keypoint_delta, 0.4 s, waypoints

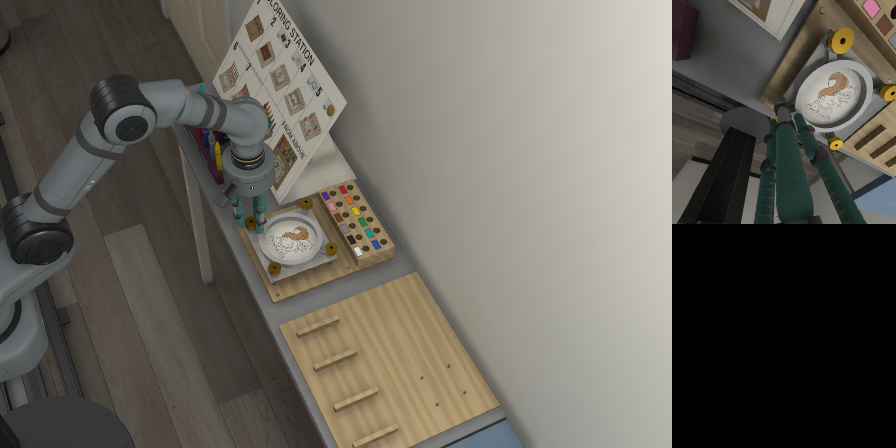R -120 1375 1011, 0 100 0, 98 0 20, 33. Base. Camera 2295, 3 81 59, 100 -4 0

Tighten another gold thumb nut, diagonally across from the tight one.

R500500500539500495460500506
